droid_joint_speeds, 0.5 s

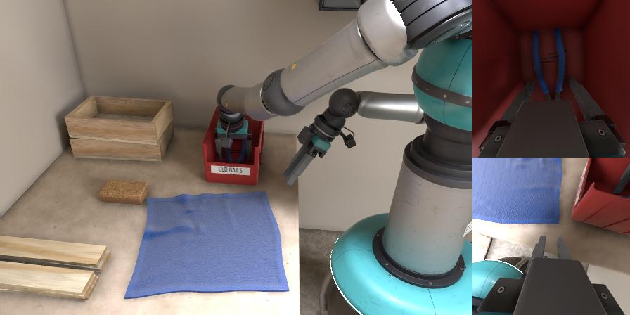R joints 12 12 -56 99 17 -66 1, 314 101 65, 27 42 -87, 83 -56 -1, 24. L joints 45 10 -45 35 49 -55 -32, 531 110 21, 22 -22 -95, -68 -73 1, 74. Torso joints 18. Camera -259 715 647, 67 -52 -54, -61 -79 0

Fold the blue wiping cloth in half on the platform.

[0.00, 0.00, 0.00, 0.00, 0.00, 0.00, 0.00, 0.71, -0.05, 0.29, 0.01, 0.82, -0.07, -0.47, 0.41, 0.08, 0.000]
